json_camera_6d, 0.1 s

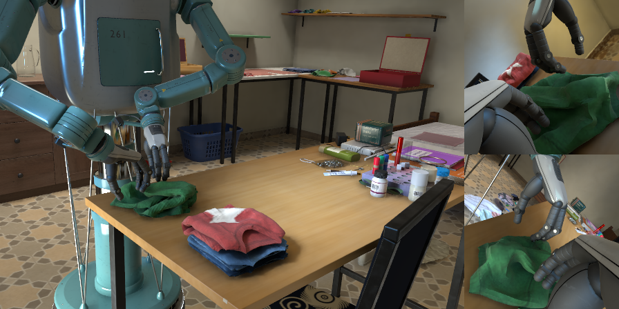R -243 85 1043, 7 91 40, 68 -34 65, 39, tips 15 20 124, 21 74 125, 4 74 125. L -202 55 1180, 3 99 13, -46 -10 88, 40, tips 15 -19 124, 21 -74 125, 4 -75 125. Base. Camera 440, 4 -96 -28
{"right": {"position": [-0.243, 0.085, 1.043], "rotation": [-0.727, -0.226, 0.649, 0.683, -0.336, 0.649], "gripper": 0.039, "thumb": [0.015, 0.020, 0.124], "index": [0.021, 0.074, 0.125], "middle": [0.004, 0.074, 0.125]}, "left": {"position": [-0.202, 0.055, 1.180], "rotation": [-0.887, 0.091, -0.453, -0.461, -0.101, 0.882], "gripper": 0.040, "thumb": [0.015, -0.019, 0.124], "index": [0.021, -0.074, 0.125], "middle": [0.004, -0.075, 0.125]}, "base": [0.000, 0.000, 0.000]}

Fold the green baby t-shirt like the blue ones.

{"right": {"position": [-0.244, 0.094, 1.047], "rotation": [-0.727, -0.226, 0.649, 0.683, -0.335, 0.648], "gripper": 0.040, "thumb": [0.015, 0.019, 0.124], "index": [0.021, 0.074, 0.125], "middle": [0.004, 0.074, 0.125]}, "left": {"position": [-0.201, 0.065, 1.182], "rotation": [-0.887, 0.091, -0.453, -0.461, -0.108, 0.881], "gripper": 0.041, "thumb": [0.015, -0.018, 0.124], "index": [0.021, -0.074, 0.125], "middle": [0.004, -0.075, 0.125]}, "base": [0.000, 0.000, 0.000]}
